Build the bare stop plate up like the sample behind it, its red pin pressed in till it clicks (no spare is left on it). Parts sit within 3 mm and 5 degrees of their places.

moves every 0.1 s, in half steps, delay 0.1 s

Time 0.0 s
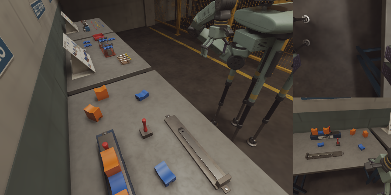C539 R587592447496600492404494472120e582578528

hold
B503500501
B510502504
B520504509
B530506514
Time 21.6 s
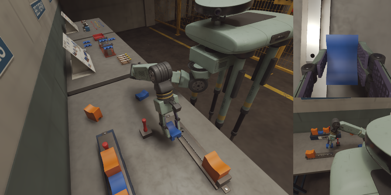C539 R517625353514594469410499456045e479608445

R525504590501504498500
R522506578501504498500
R517510556
R510514531
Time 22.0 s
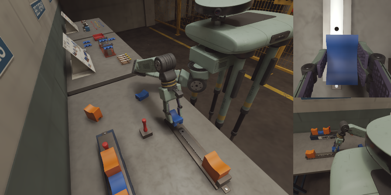C539 R522626371513594468409499459045e481611461

R502510514
R500504504
R500500500501502498500
hold
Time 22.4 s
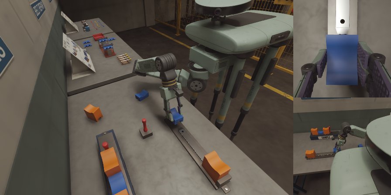C539 R523628374514594469409500459045e481613465

R500500500500500500500
R500502500
R500514500
R497530501
R497536501
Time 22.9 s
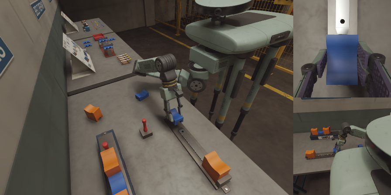C539 R523629373514594469409500459045e481614465

R500536500
R501526498
R502516495
R506508487
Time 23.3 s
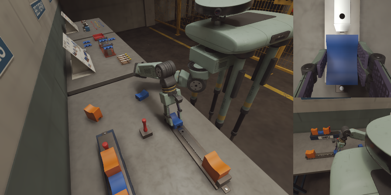C539 R523636373514594469409500459045e481618467

R511502481
R511500474
R513500471
R519500458
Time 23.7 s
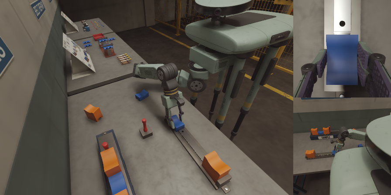C539 R525637370514594469409500459045e480617463

R525500443
R531500431e492478420
R534500423e496476411
R536500420
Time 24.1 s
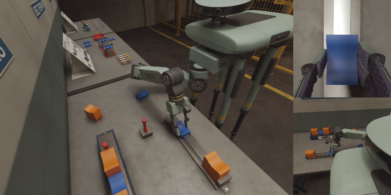C539 R530637358514594469409500459045e478612449

R536500420
R535500421
R533500427
R527500440
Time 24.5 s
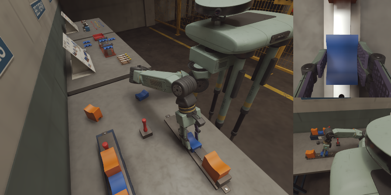C539 R537637341514594469409500459045e479606431

R520500456
R512500473
R508500482
R504500491
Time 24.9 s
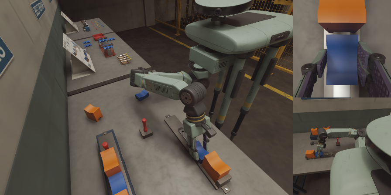C539 R542637331514594469409500459045e482603420

hold
hold
R500500500500500500524
hold
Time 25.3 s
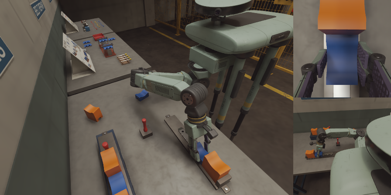C539 R542637330514594469409500459045e482603419

R500498500
R499494502
R499476502500502500500
R497456501500508500500
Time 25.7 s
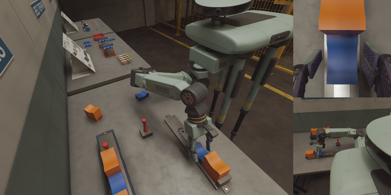C539 R542636330514594469409500459069e482602419

R490430502500524500500
R479414504500540500500e514458502
R456412511499546502500e509472509
R433426518500548500500e505474528
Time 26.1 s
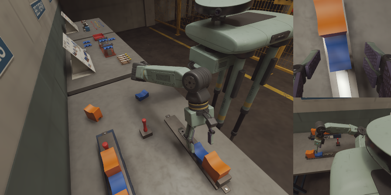C539 R539621330507594467402500479070e485595420

R411448524500550500500
R399468530500550500500
R394486532500550500500
R390496534499550502500
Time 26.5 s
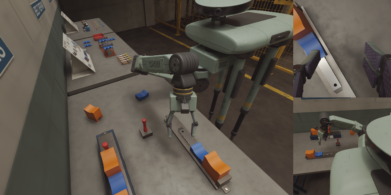C539 R520611336495594466401501516070e485590429

R390500536499552502500
R394500536500550500500
R393500540502550501500e504496545
R393500544501550503500e504498541
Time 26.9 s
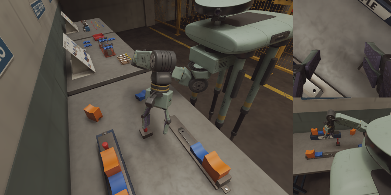C539 R496610344483594470414501551070e486588442

R395500545499552502500
R396500548499552502500
R397500548501550503500
R398500553501552503500
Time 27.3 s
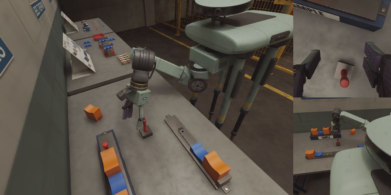C539 R474610354472594478439500579070e487587450

R403500555499550502500
R401500559499552502500
R403500560500550500500
R406500563502550501500
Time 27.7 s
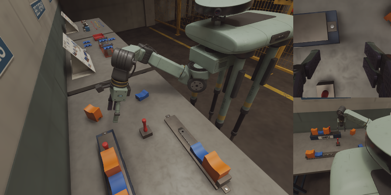C539 R453610367466594490473500596070e489585455

R410502565501550503500
R409502567501550503500
R411502567501550503500
R413504566501550503500
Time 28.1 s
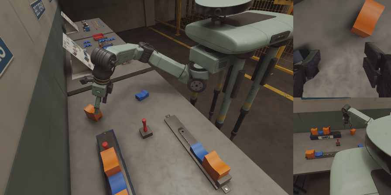C539 R433611381465594504510500600070e490584456

R418510562501548503500e490512483
R429516551501540503500
R449520536499530502500
R471520522499520502500
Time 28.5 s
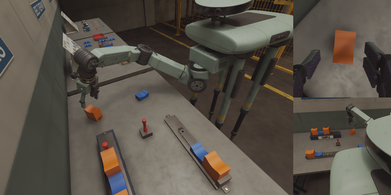C539 R416613394468593515542500591070e488585453

R488514508
R497506501502502501500
hold
hold
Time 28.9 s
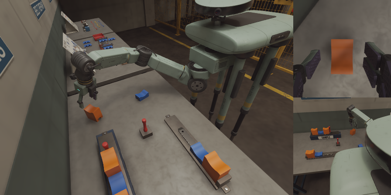C539 R414616396468593518548500588070e487587452

R500520500
R500540500
R498558499
R501564498
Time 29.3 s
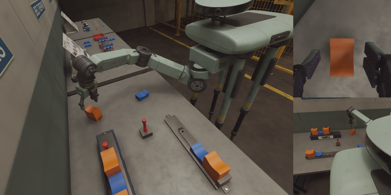C539 R414621396468593518548500588070e487588454

R501556498
R500538500
R500520500
hold
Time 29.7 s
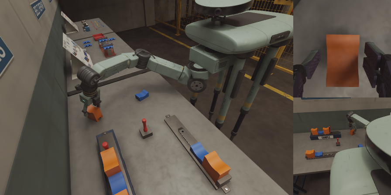C539 R414632396468593518548500588070e485593457

hold
hold
R501500498500502500463
hold
hold
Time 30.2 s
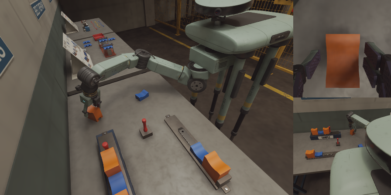C539 R414632395468593518548500587068e485594457

hold
hold
hold
hold
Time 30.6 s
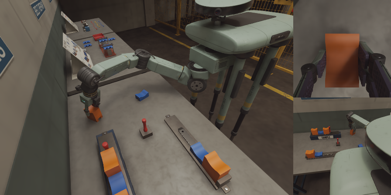C539 R414632396468593518549500587046e485593457

hold
hold
hold
hold
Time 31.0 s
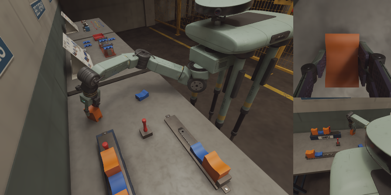C539 R414632396468593518549500587046e485593456

hold
R502478501500494500500
R506456501500484500500
R530438500500466500500
R559436500500448500500
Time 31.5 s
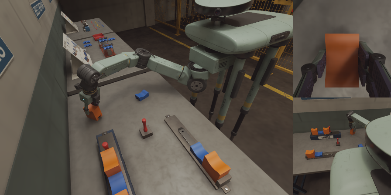C539 R415628396467593516544499590046e486592457

R584450503500438500500
R599468503498436499500
R606486503499436497500
R611496501501432498500e522528573
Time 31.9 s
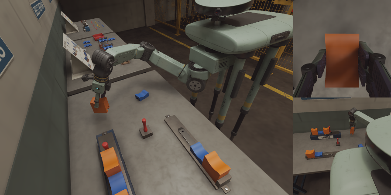C539 R431617396463593501503500600046e492588472

R610498499501432498500
R612500495501432498500
R610500490502434496500
R611502486502432496500
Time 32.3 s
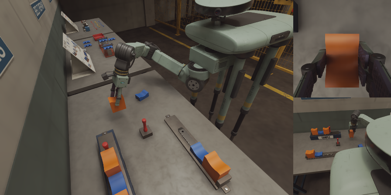C539 R454616395466593484455499589046e497594486

R609500481499432497500
R609500476499434497500
R609500472501434498500
R609500467501432498500e469534471
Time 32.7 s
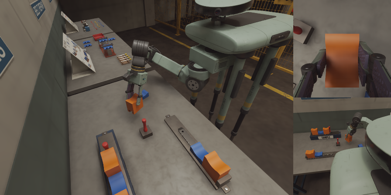C539 R477617391478593470418500558046e496601490

R605500461501432498500e464528458
R602502458501434498500e463520446
R603502456501434498500e463516442
R602504458499434497500
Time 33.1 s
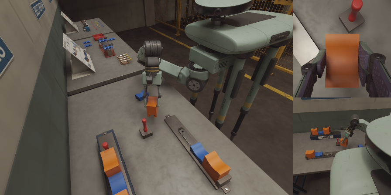C539 R500617383495593464401499512046e490606481

R592508460499440497500
R576510468499450497500
R554516478501464498500
R529520489500478500500
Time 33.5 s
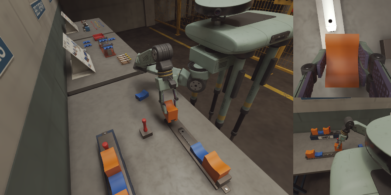C539 R519618375511593465405500469046e483609468

R511514496498490499500
R503504499
hold
hold
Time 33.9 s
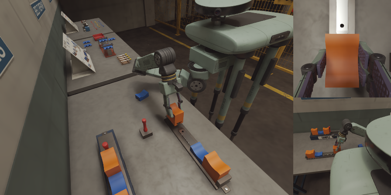C539 R523621373515593466409500459046e481611464

R500512500
R500524500
R500528500
R500526500
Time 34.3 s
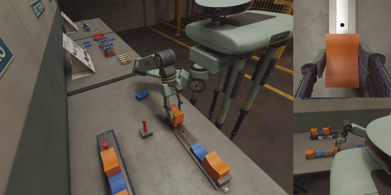C539 R523624373515593466409500459046e481613465

R502520501
R502512496
R506506487
R510502478
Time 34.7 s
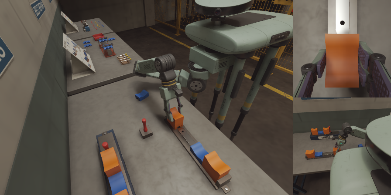C539 R523628373515593466409500460046e481615466

R511500474
R513500471500500500500
R519500458
R529500441
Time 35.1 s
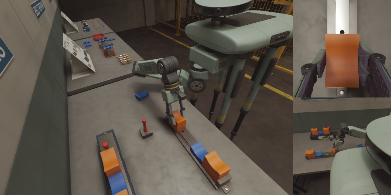C539 R525629368515593467409500459046e480612460

R534500430
R535500426
R528500438
R520500454
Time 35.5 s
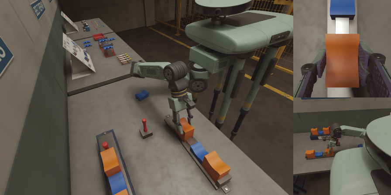C539 R532629354514593467409500459046e479605446

R513500471e499500467
R508500482e500502476
R504500491e500498489
hold
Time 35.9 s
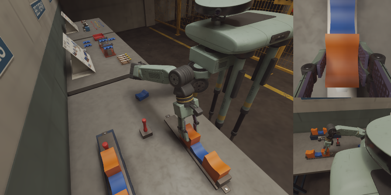C539 R535629346515593467409500459046e480603438

hold
hold
R501500498498500499516
R500500500
R500498500
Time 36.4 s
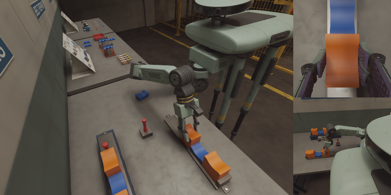C539 R535629346515593467409500459046e480603437

R499494502
R499480502501502498500
R497462501502508496500
R483438503504524491500
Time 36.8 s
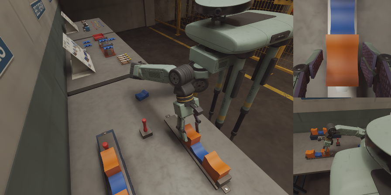C539 R535627346515593466408500460062e480602438

R465426509508540486500
R439438519513548486500
R418458527516552488500
R403476531523554493500
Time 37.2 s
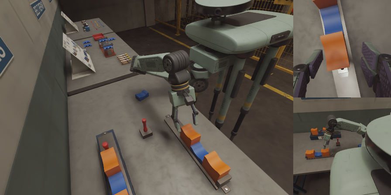C539 R528613349514594468402510485062e483594442

R400490532530554496500
R397498535533556499500
R399502536531554503500
R404502534528552506500
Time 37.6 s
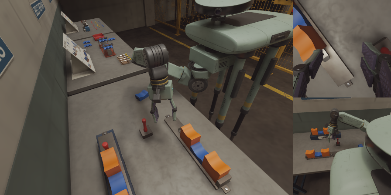C539 R507610356509598482405513527062e487587448

R417502529523546508500
R438502521516534507500
R459502513512520508500
R480500504506510505500
